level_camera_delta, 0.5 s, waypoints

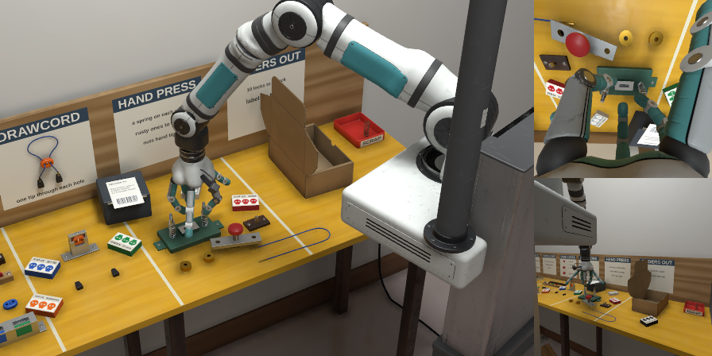R -169 1254 1600, 0 100 0, -93 0 36, 39, tips 0 -28 146, 112 -37 129, 16 22 147, -16 22 146, -109 -36 133. Base. Camera 1370, 0 59 81, 100 0 0

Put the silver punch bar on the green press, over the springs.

R596519489500504499512t500494500i500500500m504506500r496506500l498499498 B500500500
